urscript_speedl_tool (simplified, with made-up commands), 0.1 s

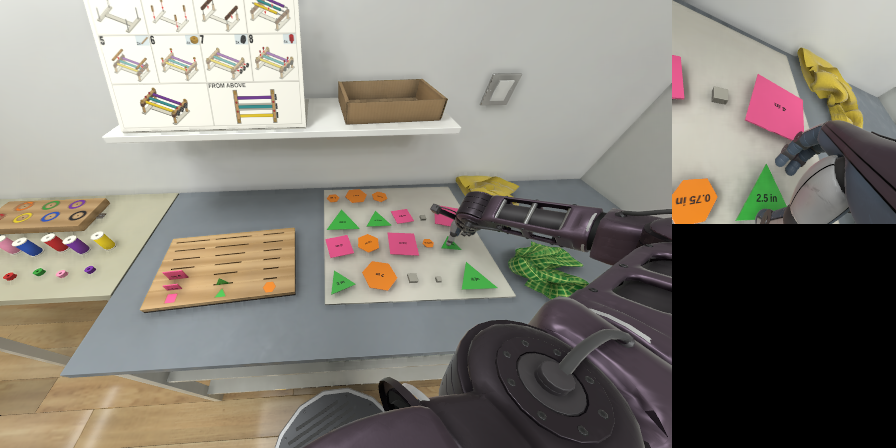R 344 514 426, -5 100 -6, 62 7 78, 41, tips 12 14 104, 20 67 105, 5 67 105, -9 34 55, -18 33 50. Base. Head -28 47. Camera 564, 0 73 68, 100 0 0

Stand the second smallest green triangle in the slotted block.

speedl(in_tool([0.004, 0.013, -0.002, 0.11, -0.03, -0.62]), a=5)
rq_move(132)
set_thumb([0.000, -0.062, 0.000])
set_index([0.000, 0.018, 0.000])
set_middle([0.000, 0.019, 0.000])
set_ring([-0.004, 0.000, 0.025])
set_little([-0.001, 0.000, 0.015])
set_base([0.000, 0.000, 0.00])
set_head([0.00, 0.00])
